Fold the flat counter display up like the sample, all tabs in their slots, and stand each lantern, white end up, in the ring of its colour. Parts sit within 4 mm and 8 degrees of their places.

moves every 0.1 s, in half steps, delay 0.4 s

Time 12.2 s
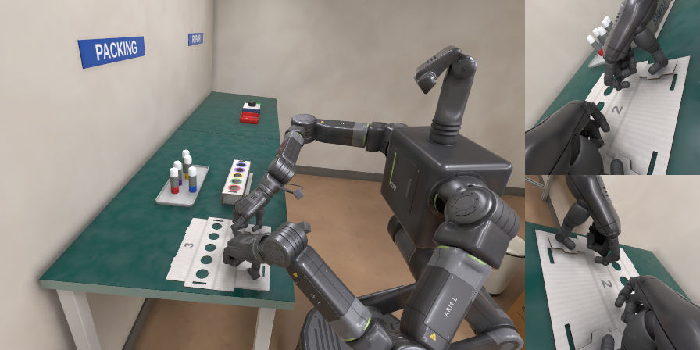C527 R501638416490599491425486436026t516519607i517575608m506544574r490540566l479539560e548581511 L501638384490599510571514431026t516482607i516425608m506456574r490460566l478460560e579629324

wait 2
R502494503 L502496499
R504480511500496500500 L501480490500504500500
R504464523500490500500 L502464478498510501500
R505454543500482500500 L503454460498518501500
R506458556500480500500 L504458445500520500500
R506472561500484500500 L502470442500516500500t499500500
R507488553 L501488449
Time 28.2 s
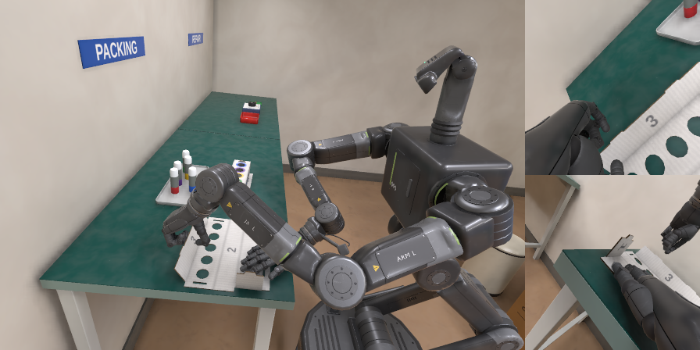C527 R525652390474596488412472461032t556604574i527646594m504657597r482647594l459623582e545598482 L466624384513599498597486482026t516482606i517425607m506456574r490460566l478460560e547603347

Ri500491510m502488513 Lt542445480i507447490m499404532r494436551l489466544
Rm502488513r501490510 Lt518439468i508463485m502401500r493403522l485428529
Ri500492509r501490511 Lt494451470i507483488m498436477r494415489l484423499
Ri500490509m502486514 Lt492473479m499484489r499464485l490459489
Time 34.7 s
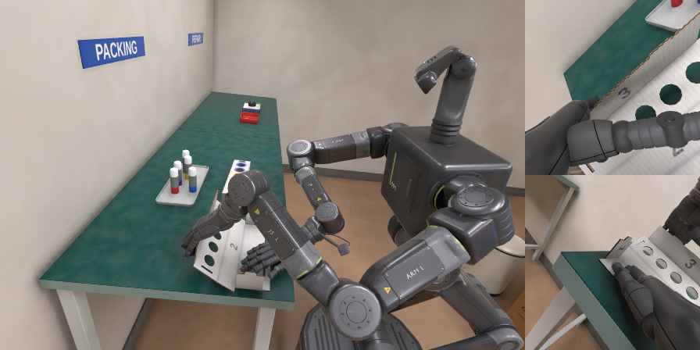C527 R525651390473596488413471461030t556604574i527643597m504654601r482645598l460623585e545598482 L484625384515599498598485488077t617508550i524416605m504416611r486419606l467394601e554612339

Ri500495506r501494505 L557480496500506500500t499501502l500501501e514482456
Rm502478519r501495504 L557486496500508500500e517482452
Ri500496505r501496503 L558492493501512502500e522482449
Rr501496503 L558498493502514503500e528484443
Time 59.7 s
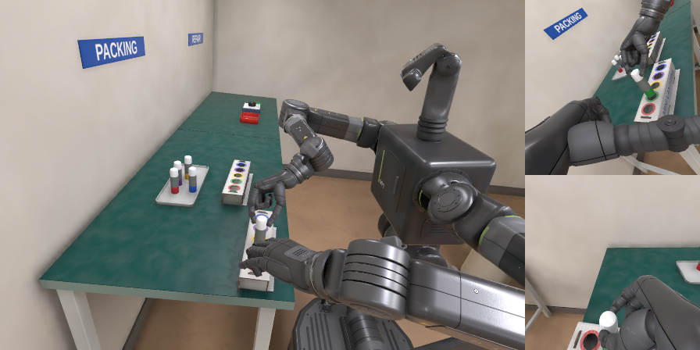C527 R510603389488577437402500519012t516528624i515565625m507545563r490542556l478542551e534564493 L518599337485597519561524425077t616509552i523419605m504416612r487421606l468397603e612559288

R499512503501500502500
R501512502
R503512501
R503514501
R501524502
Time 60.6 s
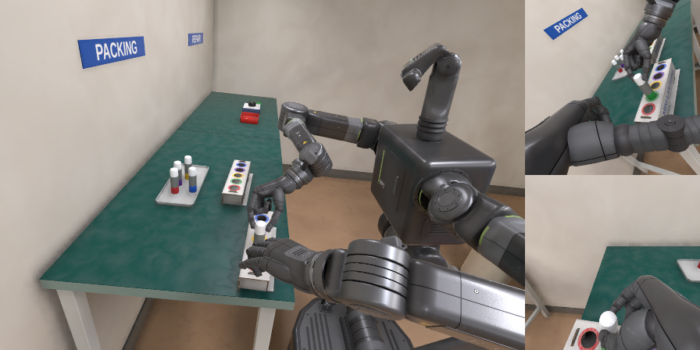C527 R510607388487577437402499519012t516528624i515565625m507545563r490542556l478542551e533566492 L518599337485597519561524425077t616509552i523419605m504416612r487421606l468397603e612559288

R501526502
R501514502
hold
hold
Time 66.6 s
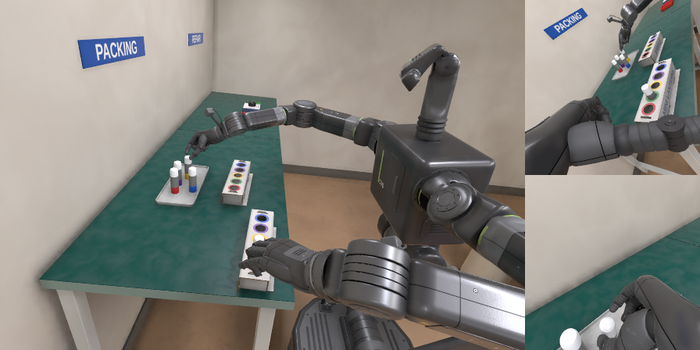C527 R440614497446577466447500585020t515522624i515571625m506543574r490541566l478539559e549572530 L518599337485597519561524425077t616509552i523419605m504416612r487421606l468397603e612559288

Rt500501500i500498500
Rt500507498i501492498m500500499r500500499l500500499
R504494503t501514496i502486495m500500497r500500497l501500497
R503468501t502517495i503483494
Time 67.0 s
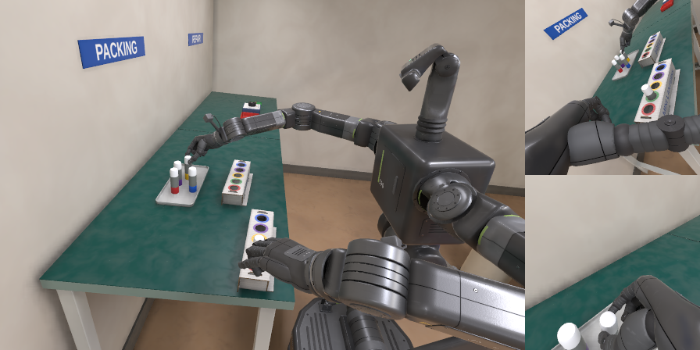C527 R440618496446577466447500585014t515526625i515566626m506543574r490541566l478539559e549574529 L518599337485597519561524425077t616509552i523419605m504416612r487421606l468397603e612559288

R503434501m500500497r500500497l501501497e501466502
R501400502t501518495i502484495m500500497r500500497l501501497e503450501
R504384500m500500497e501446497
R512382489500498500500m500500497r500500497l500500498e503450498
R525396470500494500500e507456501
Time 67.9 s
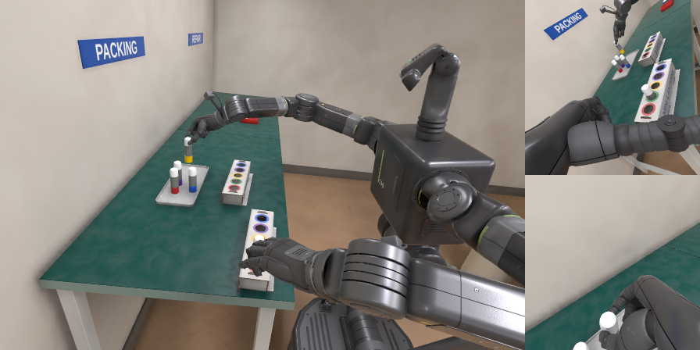C527 R441596496446577466447500585012t515527624i515564625m506543568r490540561l479540554e549564530 L518599337485597519561524425077t616509552i523419605m504416612r487421606l468397603e612559288

R573514405500478500500m500501498r500501498l500501499e501502502
R573512405499478498500e500500500
R575512404499476498500e493500492
R573512405500476500500e491498489
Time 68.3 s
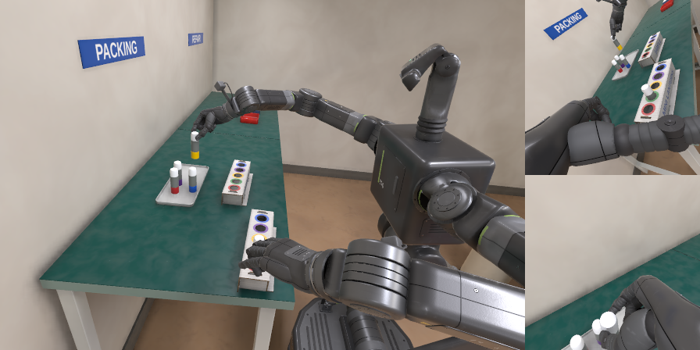C527 R451588481450577460438500578012t515528624i515564625m506543565r490541558l479540552e551560532 L518599337485597519561524425077t616509552i523419605m504416612r487421606l468397603e612559288

R575514404500476500500e486502483
R574510402500476500500e482498476
R574512402499478498500e477502471
R572510403500478500500e475498463
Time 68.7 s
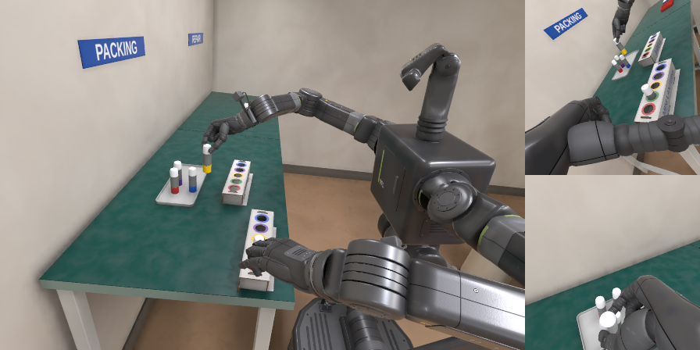C527 R464591464455577454428500570012t516528624i515564625m506544563r490542556l478541551e551560532 L518599337485597519561524425077t616509552i523419605m504416612r487421606l468397603e612559288

R573512405500478500500e473500460
R573512405500476500500t501517495m500501499r499501500l500501500e473500456
R573514405499476498500e471504452
R572510403497476499500e471500443
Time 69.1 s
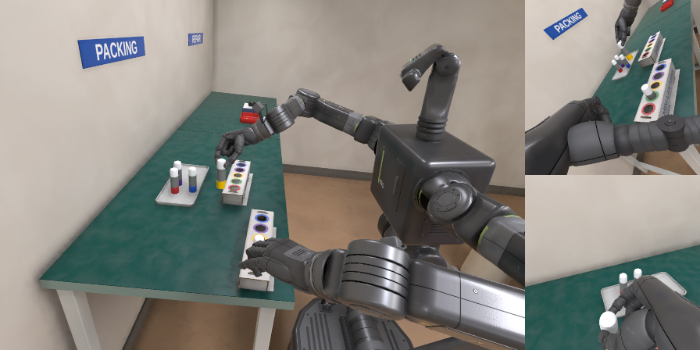C527 R480594443464577447417500556012t516528624i515564625m506544563r490542556l478541551e548560527 L518599337485597519561524425077t616509552i523419605m504416612r487421606l468397603e612560288

R573512405500478500500e469500437
R570514408500478500500e472500433
R561520420500480500500
R547526437498484501500
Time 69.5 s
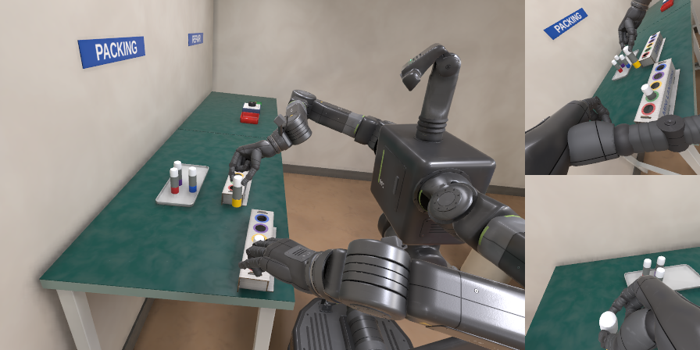C527 R492596426471577443410500545012t516528624i515564625m506545563r490543556l478542551e543560518 L518599337485597519561524425077t616509552i523419605m504416612r487421606l468397603e612559288

R527520467
R512508489
hold
hold
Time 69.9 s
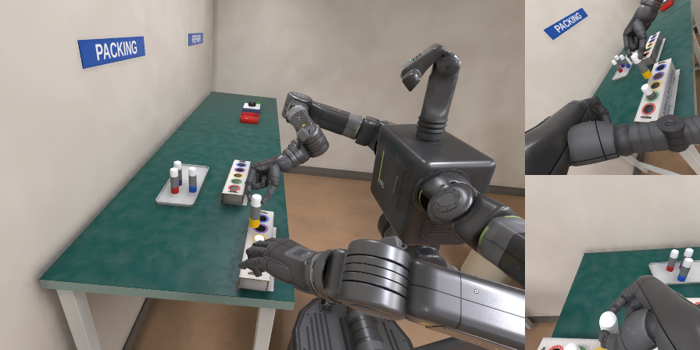C527 R508600405481577439404500529012t515528624i515564625m506545562r489543556l478542551e537561506 L518599337485597519561524425077t616509552i523419605m504416612r487421606l468397603e612559288

hold
R501502502
R498508501502500499500
R498512501
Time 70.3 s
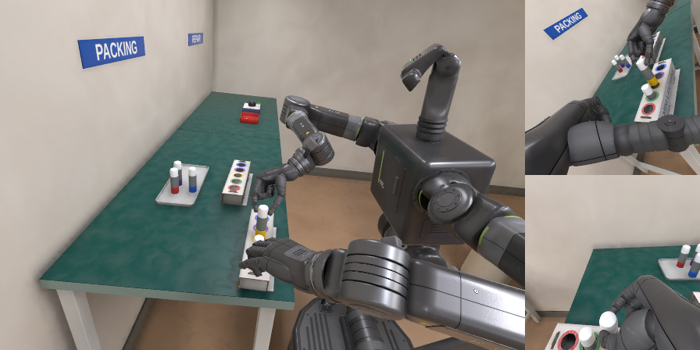C527 R511603400483576438403500526012t515528624i515564625m506545562r489543556l478542551e536563502 L518599337485597519561524425077t616509552i523419605m504416612r487421606l468397603e612559288

R500512500
R501512502
R502514503
R502524503
R504534503e498518497
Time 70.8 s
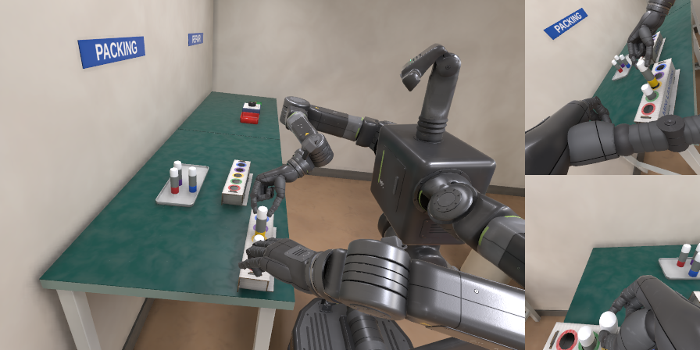C527 R511604400484577438403500526012t515528624i515564625m506545562r489543556l478542551e536564502 L518599337485597519561524425077t616509552i523419605m504416612r487421606l468397603e612559288

R503542501e497522495
R501540502e497522495
R501536502e498524497
R501526502t500517495e498518497
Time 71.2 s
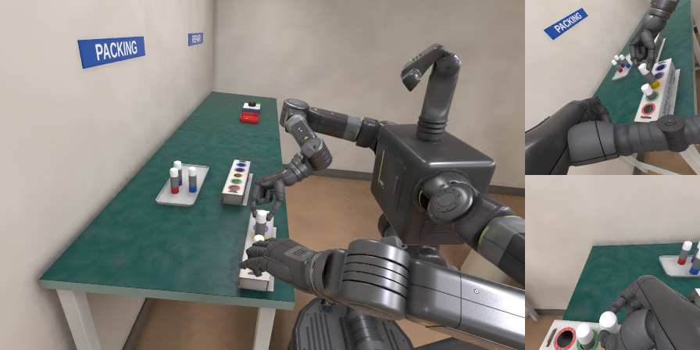C527 R511608400484577438403500526012t515528624i515564625m506545562r489543556l478542551e535566502 L518599337485597519561524425077t616509552i523419605m504416612r487421606l468397603e612559288

R503512501e499510498
Re499504498
hold
hold
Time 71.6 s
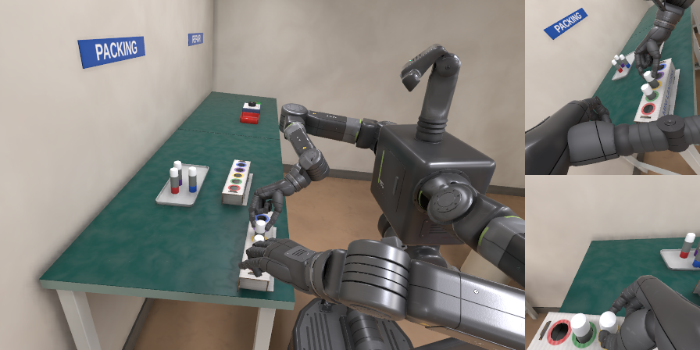C527 R511616400484577439403500526012t515528624i515564625m506545562r489543556l478542551e535571501 L518599337485597519561524425077t616509552i523419605m504416612r487421606l468397603e612560288

Rt501513497i502487496
Rt501504499i501496499
Rt500499500i500501500
Rt500499500i500501500
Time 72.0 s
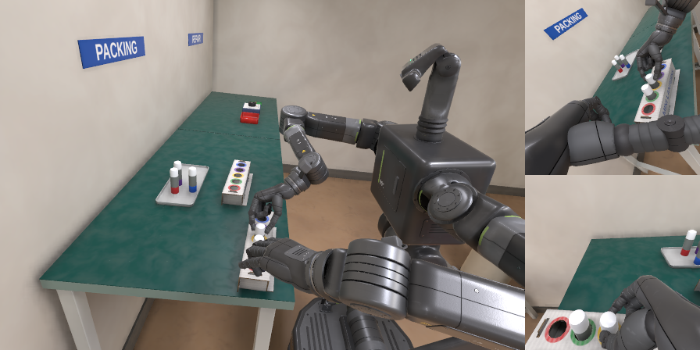C527 R511618400484577438403500526012t514528624i515564625m506545562r489543556l478542551e535572501 L518599337485597519561524425077t616509552i523419605m504416612r487421606l468397603e612559288

Rt500498500i500501500
Rt500498500i500502500
Rt500494500i500506500m500499502r500499501l500499501
Rt500490500i500511500m500498506r500500503l500500503
Rt501492500i500509500m500498507r500500504l500499504
Rm500499507r501497505l501498506
Rm500500506r501497504l501498503
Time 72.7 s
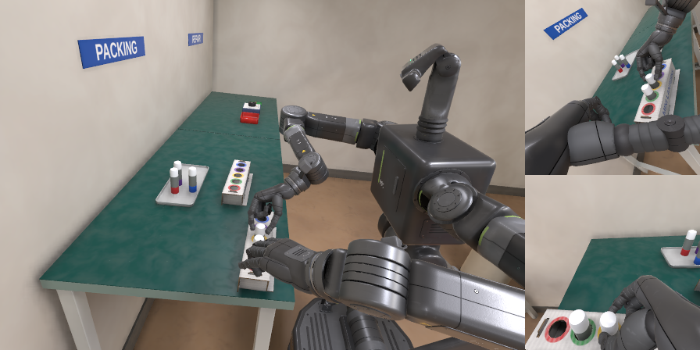C527 R511618400484577438403500526017t514525624i515568625m506545562r489543556l478542551e535572501 L518599337485597519561524425077t616509552i523419605m504416612r487421606l468397603e612559288

Rr500499504l501500502
R502494503r500501503l500500502
R503472505m500500501r500500502
R500446509r500500502
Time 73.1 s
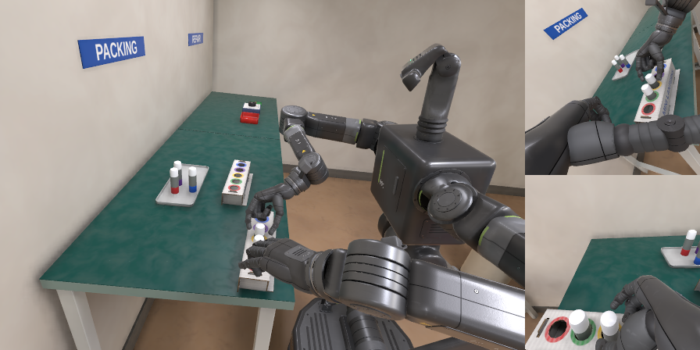C527 R511618400484577438403500526029t515516624i515577626m506543570r490542561l478541555e535572501 L518599337485597519561524425077t616509552i523419605m504416612r487421606l468397603e612559288

R493426520500502500500l501499501e508452518
R479426537500506500500e513452532
R459444557500512500500e518464545
R439470575500518500500e520488553
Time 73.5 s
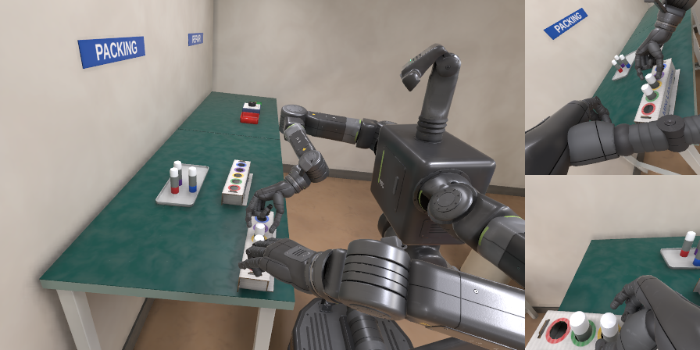C527 R511615401484577438403500526030t515516624i515578625m506543574r490540565l478540559e535571501 L518599337485597519561524425077t616509552i523419605m504416612r487421606l468397603e612559288

R427486587500520500500e523496554
R425492587498520501500e524500551
R425492587498520501500e524500546
R428494588500520500500e523504545
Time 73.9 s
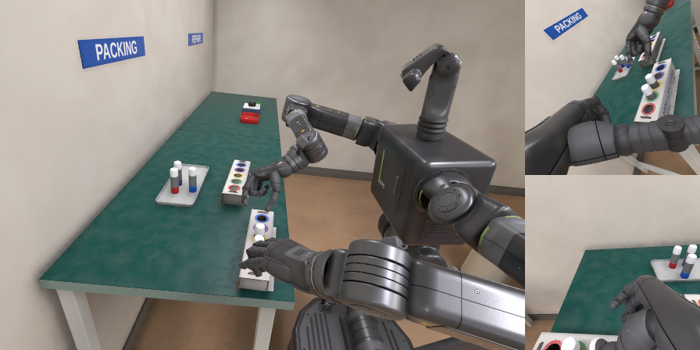C527 R505603408480577439405500531030t515516624i515578625m506543574r490540566l479539560e537563507 L518599337485597519561524425077t616509552i523419605m504416612r487421606l468397603e612559288

R428496588500520500500e520504537
R427498587500522500500e518506533
R427500587501522502500e515502523
R427502587501520502500
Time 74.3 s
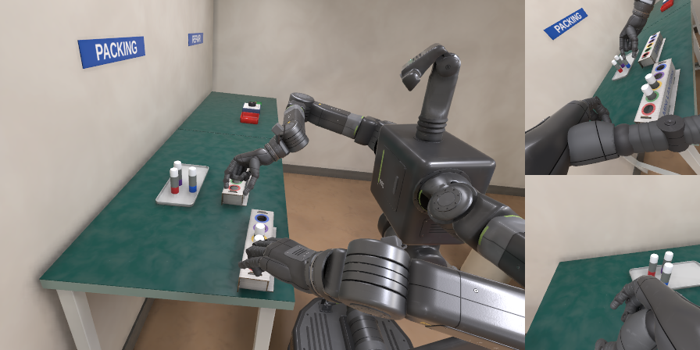C527 R490602425472577442410500543030t515516624i515578625m506543574r490540566l479539560e542563518 L518599337485597519561524425077t616509552i523419605m504416612r487421606l468397603e612559288

R428504588501520502500
R428506588500520500500
R430508587498522501500
R429508586498520501500e503504505
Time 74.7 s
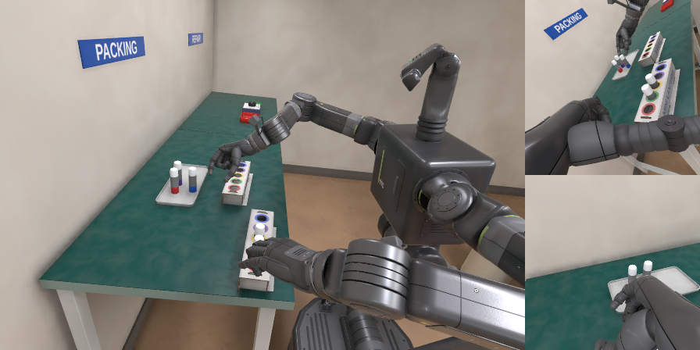C527 R475602442465577447417500555030t515516624i515578625m506543574r490540566l479539560e546564525 L518599337485597519561524425077t616509552i523419605m504416612r487421606l468397603e612559288

R430510587500520500500
R430508587501520502500
R429510586501520502500
R430512585501520502500
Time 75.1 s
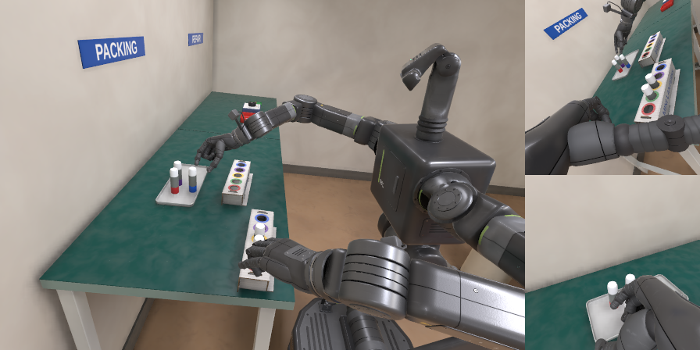C527 R460604458458577452425500566030t515516624i515578625m506543574r490540566l479539560e547566528 L518599337485597519561524425077t616509552i523419605m504416612r487421606l468397603e612559288

R440512573500518500500e487506480
R452508559498514501500
R474502535498508501500
hold
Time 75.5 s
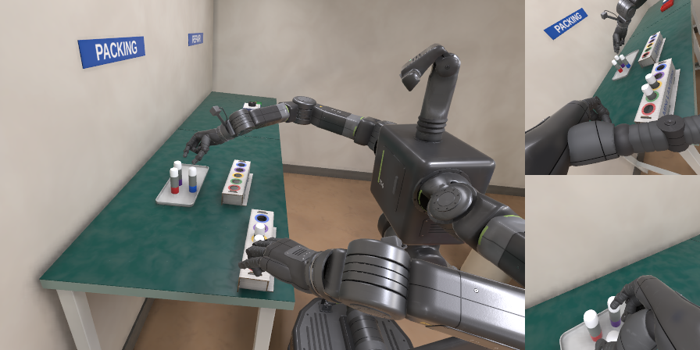C527 R447605473452577457433500574030t515516624i515578625m506543574r490540566l479539560e547567527 L518599337485597519561524425077t616509552i523419605m504416612r487421606l468397603e612559288

R502496503501502502500
hold
hold
hold
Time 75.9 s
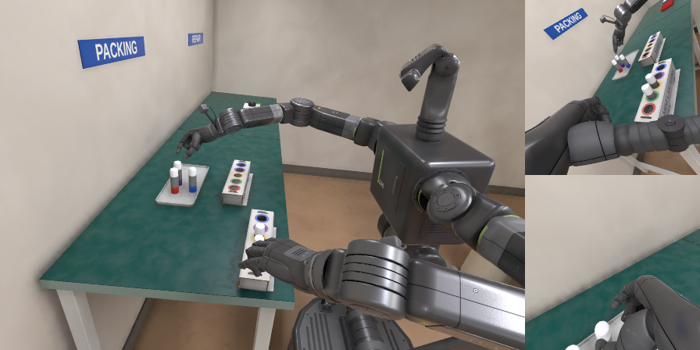C527 R436608485449577461440501580030t515516624i515578625m506543574r490540566l479539560e545569524 L518599337485597519561524425077t616509552i523419605m504416612r487421606l468397603e612559288

R495510496t500505500i500495500
R490522490
R489532488i500495500
R490532490t500504500i500495500
R493532495500500500500i500495500
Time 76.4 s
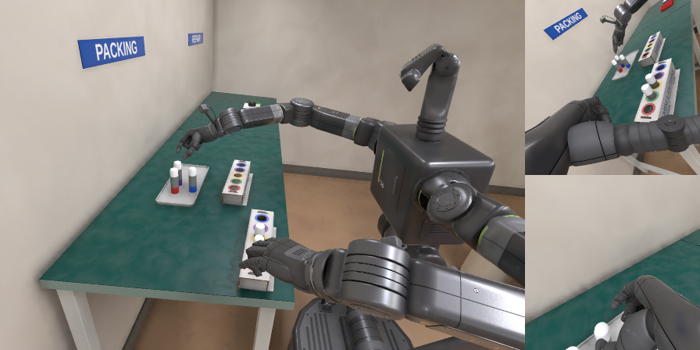C527 R437608485448576462441500581030t515516624i515578625m506543574r490540566l479539560e545569524 L518599337485597519561524425077t616509552i523419605m504416612r487421606l468397603e612559288

R497532499t500504500i500494500
R501522502t500504500i500494500
Rt500504500i500494500
Rt499504500i500494500
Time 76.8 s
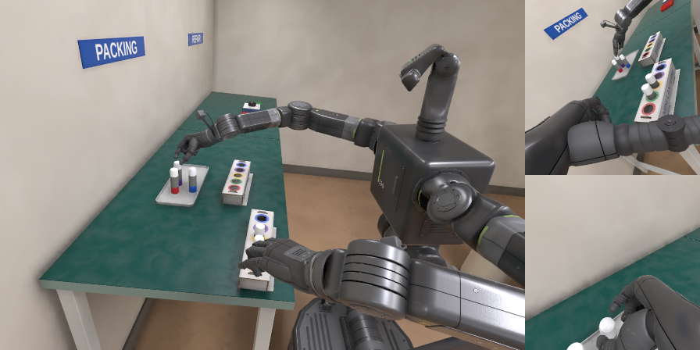C527 R434613483448577462441500581022t515521624i515572626m507543574r490540566l479539560e543572521 L518599337485597519561524425077t616509552i523419605m504416612r487421606l468397603e612559288

Rt499500500i500497499
Rt500507498i501492497m500500499r500500499l500500499
R501494502t501514496i502486495m500500497r500500497l500500497
R501468502t502518495i503484495l501500497e499480498
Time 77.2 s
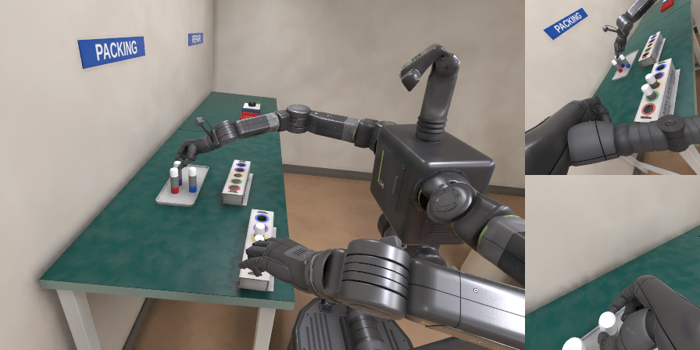C527 R434618483448577462441500581015t516525624i515565626m507543574r490540566l479539560e542574520 L518599337485597519561524425077t616509552i523419605m504416612r487421606l468397603e612559288

R501436502m500500497r500500497e500464500
R503402501m500500497r500500497l501501497e503452501
R506388499i502484495m500500497e502452499
R514380492500498500500m500500497r500500497l500500498e504446500
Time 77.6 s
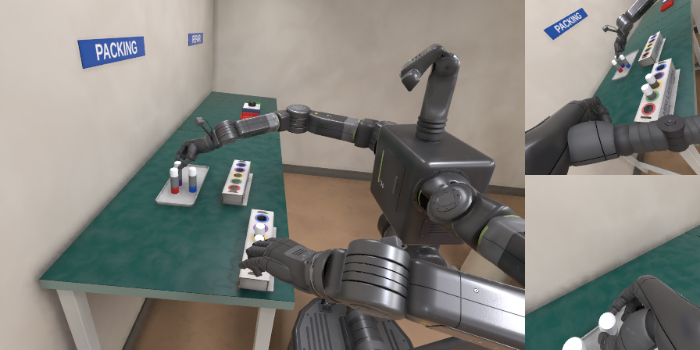C527 R434618483448577462441500581013t515525624i515563625m507543573r490540566l479539559e542574520 L518599337485597519561524425077t616509552i523419605m504416612r487421606l468397603e612559288

R528394480500494500500m500500497r500500497l500500498e511452508
R554432456500488500500e519466522
R576476435500482500500m500500497r500501498l500501498e522486531
R588504424500480500500e519498530
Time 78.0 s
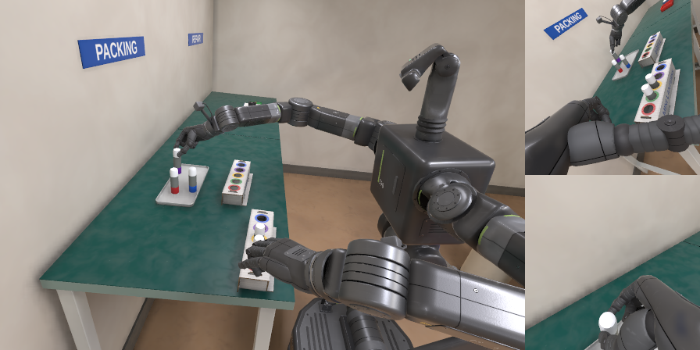C527 R434605482448577462441500581012t515526624i516563625m507543569r490540562l479540555e543566520 L518599337485597519561524425077t616509552i523419605m504416612r487421606l468397603e612559288

R590512423500480500500e515500523
R590514420499480498500m500501498r499501499l500501499e512502518
R590514420499480498500e510500513
R591514422499478498500e503504505
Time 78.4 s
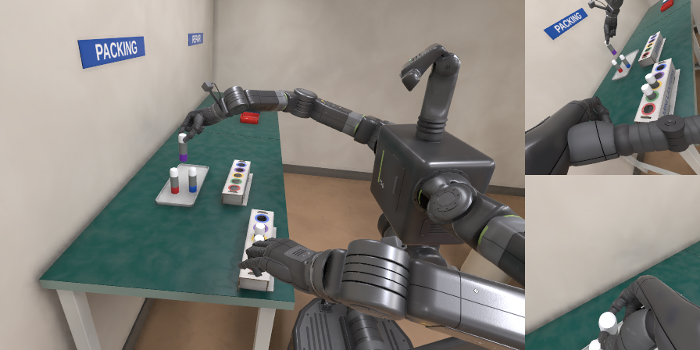C527 R441588476450577459437500577012t515526624i515563625m507543566r491540559l479540553e546559523 L518599337485597519561524425077t616509552i523419605m504416612r487421606l468397603e612559288

R590514423500478500500m500501500r500501499e502502503
R590514423500480500500e497498495
R589514421498480501500e492496486
R590514420499480498500
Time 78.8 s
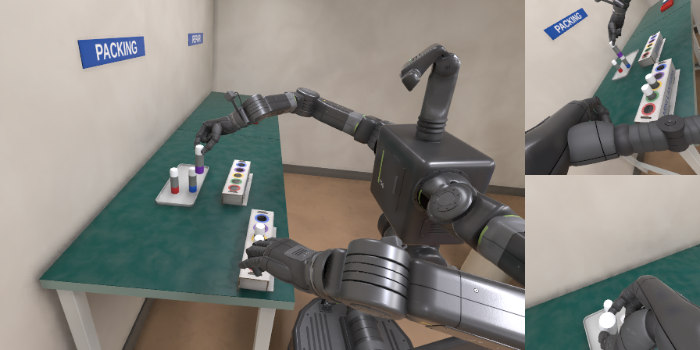C527 R460591459457577453426500567013t515526624i515563625m507544563r490541557l478541551e548559527 L518599337485597519561524425077t616509552i523419605m504416612r487421606l468397603e612559288

R590516420499478498500
R589512421500478500500
R590514423500478500500e479502466
R590512423500480500500e476496456
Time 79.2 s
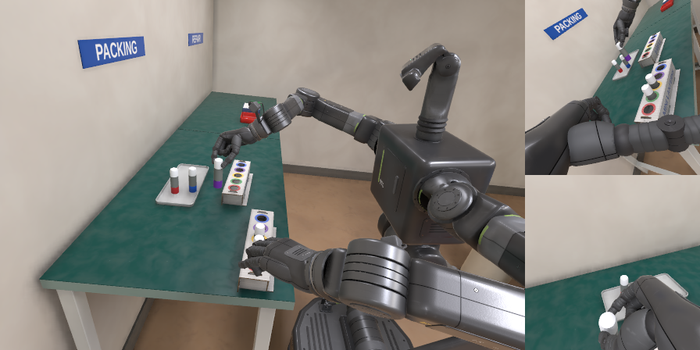C527 R478594443463577447418500557013t515526624i515563625m507545563r490542556l478541551e548559527 L518599337485597519561524425077t616509552i523419605m504416612r487421606l468397603e612559288

R588516424499480498500e475496450
R575522433500484500500
R559528449500486500500
R535520472
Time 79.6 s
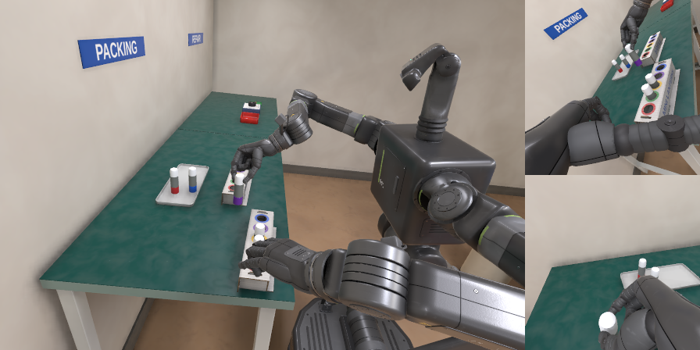C527 R495597427471577443410500544013t515526624i515563625m507545563r490542556l478541551e544560522 L518599337485597519561524425077t616509552i523419605m504416612r487421606l468397603e612559288

R516508491
hold
hold
R501498502t503517496r500501499
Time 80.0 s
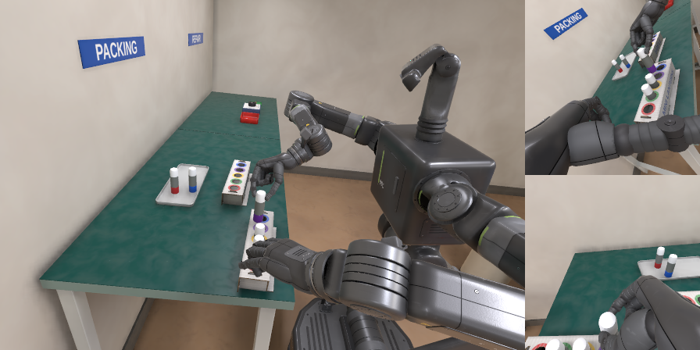C527 R509601415477577440406500535013t515526624i515563625m507545563r490542556l478541551e540561513 L518599337485597519561524425077t616509552i523419605m504416612r487421606l468397603e612560288

R501500502
R498502501499500498500
R497504502
R495504503499500498500
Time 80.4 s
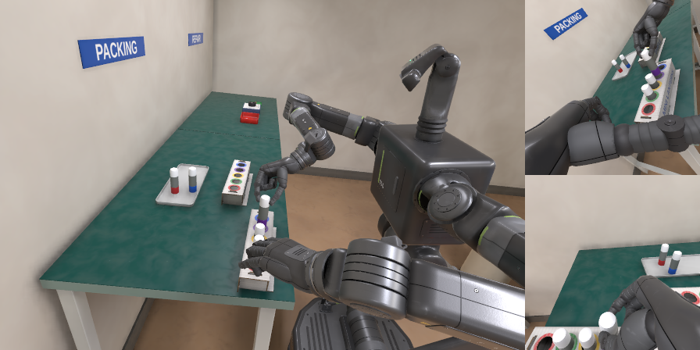C527 R512603412479577440406500533013t515526624i515563625m507545563r490542556l478541551e539562511 L518599337485597519561524425077t616509552i523419605m504416612r487421606l468397603e612560288

R497506504
R501510502
R504512503
R503514501
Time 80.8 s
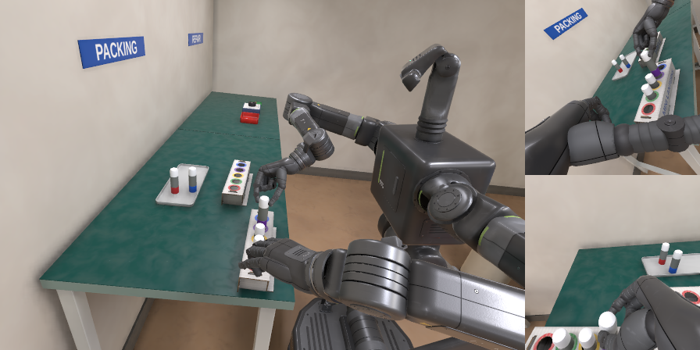C527 R512603412480577439406501533013t516527624i515563625m507545563r490543556l478541551e539562511 L518599337485597519561524425077t616509552i523419605m504416612r487421606l468397603e612560288

R501518502
R501528502e497516499
R501538502e497520499
R502544503e497524499
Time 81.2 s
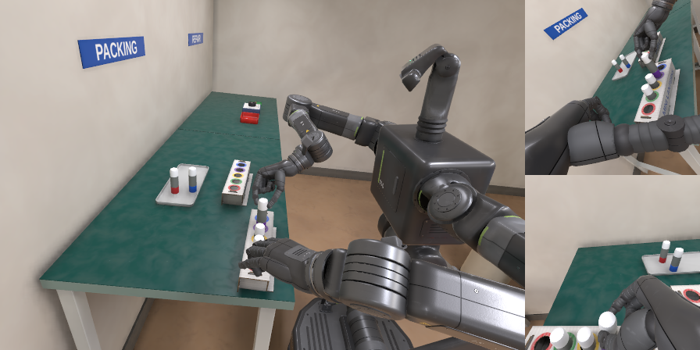C527 R511605412480577439406501533013t516527624i515563625m507545563r490543556l478541551e539564512 L518599337485597519561524425077t616509552i523419605m504416612r487421606l468397603e612560288

R504540503e497526499
R503530501e497522499
R503518501e498514497
R501508502e499506498
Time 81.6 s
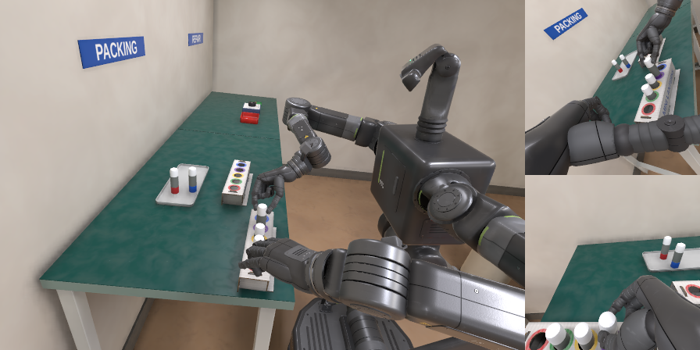C527 R511611412480577439405501533013t516527624i515563625m507545563r490543556l478541551e539567511 L518599337485597519561524425077t616509552i523419605m504416612r487421606l468397603e612559288

hold
hold
Rt500508498i501491498
Rt499500500i500499500
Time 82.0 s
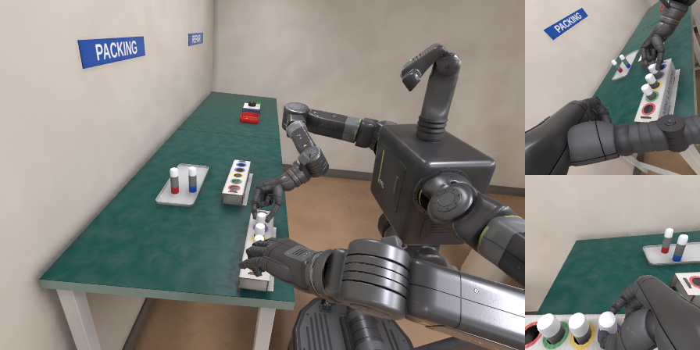C527 R511618412480577439406501533013t516527624i515563625m507545563r490543556l478541551e538571511 L518599337485597519561524425077t616509552i523419605m504416612r487421606l468397603e612559288

Rt500499500i500501500
Rt500499500i500501500
Rt500498500i500502500
Rt500498500i500503500
Rt500492500i500510500m500498503r500499504l500500502
Rt499490500i500511500m500499506l500499503
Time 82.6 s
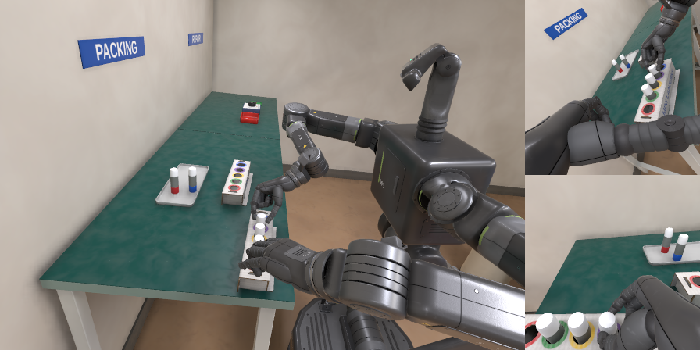C527 R511618413480577439406501533015t516525624i515564626m507545563r490543556l478541551e538571511 L518599337485597519561524425077t616509552i523419605m504416612r487421606l468397603e612559288

Rt499492500r500498507l501498506
Rt499498500m499500506
Rm499500505r500501503l500500503
Rm500500505r500500502l500500502
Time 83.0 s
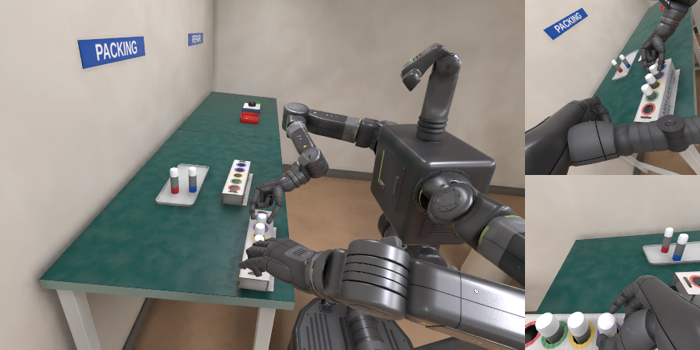C527 R511618413480577439406501533024t516520624i515572626m507544565r490542558l478541552e538571511 L518599337485597519561524425077t616509552i523419605m504416612r487421606l468397603e612559288

R502482503r500500502l500500502
R503456505
R494432515r500499501e509456516
R481420527500504500500r500499501e514446522
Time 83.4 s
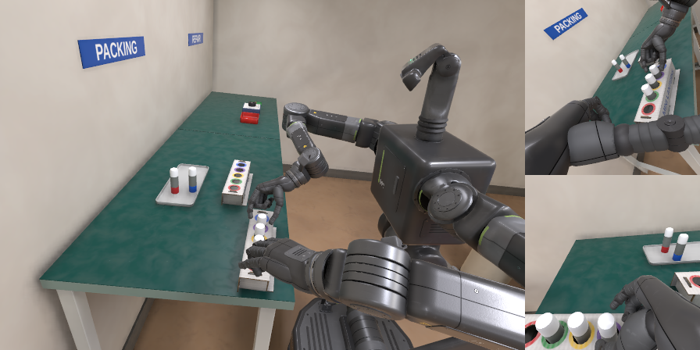C527 R511618413480577439406501533031t515515624i515577626m506544572r490542563l479540557e538571511 L518599337485597519561524425077t616509552i523419605m504416612r487421606l468397603e612559288

R455432543503508498500e519450530
R429458558505510497500e521472534
R413480569505512497500e521488534
R406488573505514497500e518496533
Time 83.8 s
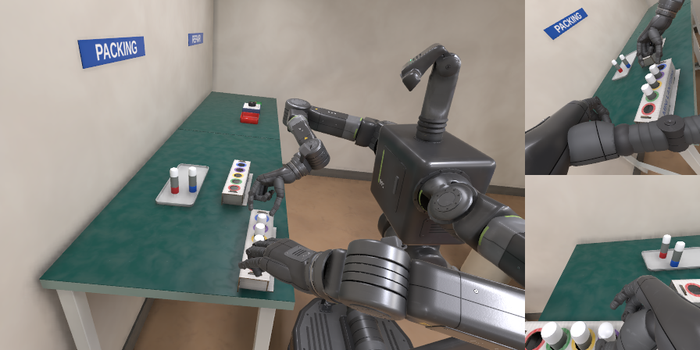C527 R510610414480577439406501533030t515516624i515577626m507544574r490541565l479540559e539567512 L518599337485597519561524425077t616509552i523419605m504416612r487421606l468397603e612559288

R406490573507516496500e514494524
R404494574507516496500e509498516
R406496573507514496500e506500510
R406500573508514498500e502502503
